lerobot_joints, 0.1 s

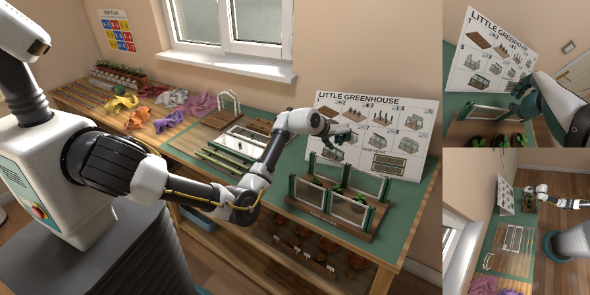R joints 35 25 81 0 -66 26, 619 -482 969, 24 -14 -96, 83 -49 28, 14, tips 15 32 124, 23 61 125, 6 61 125, -10 40 66, -21 39 59. Torso joints 354. Base. Camera -212 -610 1555, 66 48 -58, 51 -85 -13
{"j1.pos": 34.5, "j2.pos": 25.3, "j3.pos": 80.7, "j4.pos": 0.3, "j5.pos": -65.7, "j6.pos": 25.9, "grip.pos": 15, "thumb_x.pos": 15.2, "thumb_y.pos": 32.1, "thumb_z.pos": 124.0, "index_x.pos": 23.2, "index_y.pos": 61.3, "index_z.pos": 125.1, "middle_x.pos": 5.8, "middle_y.pos": 61.0, "middle_z.pos": 125.0, "ring_x.pos": -9.9, "ring_y.pos": 40.4, "ring_z.pos": 66.2, "little_x.pos": -21.1, "little_y.pos": 38.9, "little_z.pos": 59.2, "t1.pos": 353.5, "forward.pos": 0.0, "left.pos": 0.0, "turn_left.pos": 0.0}

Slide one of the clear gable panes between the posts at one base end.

{"j1.pos": 34.9, "j2.pos": 22.6, "j3.pos": 81.6, "j4.pos": -4.9, "j5.pos": -67.1, "j6.pos": 28.7, "grip.pos": 15, "thumb_x.pos": 15.3, "thumb_y.pos": 32.1, "thumb_z.pos": 124.0, "index_x.pos": 23.0, "index_y.pos": 61.8, "index_z.pos": 125.1, "middle_x.pos": 5.7, "middle_y.pos": 61.0, "middle_z.pos": 125.0, "ring_x.pos": -10.0, "ring_y.pos": 40.1, "ring_z.pos": 66.0, "little_x.pos": -20.8, "little_y.pos": 38.9, "little_z.pos": 59.2, "t1.pos": 353.5, "forward.pos": -0.1, "left.pos": 0.0, "turn_left.pos": 0.0}
